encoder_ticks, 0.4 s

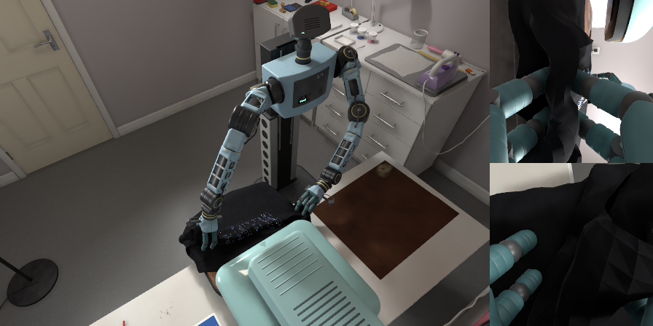R joints -58 140 -41 79 29 17 -65, 346 -708 847, 11 -36 -93, -97 16 -18, 52, tips 18 -34 131, 19 35 131, -19 36 131, -19 -34 131. L joints 62 -16 -119 46 -113 -23 13, 448 -302 836, 22 -96 -19, 4 -19 98, 0, tips 18 0 128, 19 -16 129, -19 -18 130, -19 0 128. Torso joints 695. Camera 995 -825 1991, -59 31 -74, 53 85 -7
1392,3642,1584,2949,2382,2245,1306,52,18,-34,131,19,35,131,-19,36,131,-19,-34,131,2748,1871,691,2572,761,1787,2199,0,18,0,128,19,-16,129,-19,-18,130,-19,0,128,695

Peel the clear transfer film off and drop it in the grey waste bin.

1291,3695,1602,2875,2225,2330,1458,52,18,-34,131,19,34,131,-19,38,131,-19,-34,131,2747,1869,690,2569,761,1787,2199,0,18,-15,118,19,12,114,-19,12,114,-19,-25,110,695
